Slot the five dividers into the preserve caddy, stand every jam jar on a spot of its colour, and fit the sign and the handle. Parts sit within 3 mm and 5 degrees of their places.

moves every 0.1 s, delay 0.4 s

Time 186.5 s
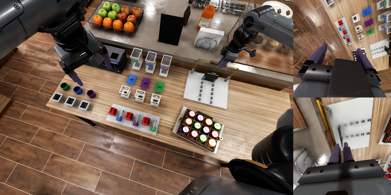C566 R611663375499600500471499404014e628568308 L458591312500600500580500560094e441517239

hold
hold
hold
hold
hold
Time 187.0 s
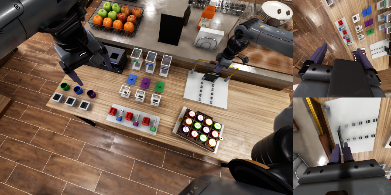C566 R610675375499600500471500404014e625571311 L458592312500600500580500560094e441517239

hold
R501505502
R501511504
R501515502
R500516501
R500515500
R499512500
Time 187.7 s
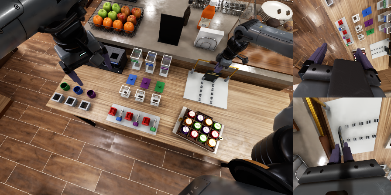C566 R611676375499600500471500404014e624571311 L458592312500600500580500560094e441517239

R500507500
hold
hold
hold
R500500500500500499486
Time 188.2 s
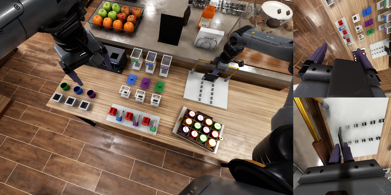C566 R611684376499600500471500404014e621574314 L458592312500600500580500560094e441517239

hold
hold
hold
hold
hold
hold
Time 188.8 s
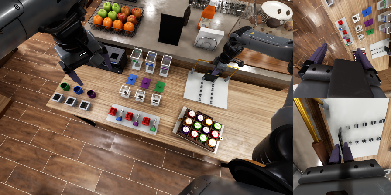C566 R611684376500600500471500404014e621575314 L458592312500600500580500560094e441517239

hold
R500489500
R500476500
R500465500
R499459498
R497464490500501500500
R494474480500503500500
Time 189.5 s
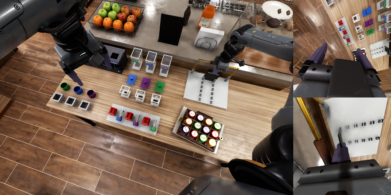C566 R611682376500600500471500404003e621574313 L458592312500600500580500560094e441517239

R490486466499503500500
R487493456499503501500
R485499451500504501500
R485502450500504500500
R485504449499504500500e516497476
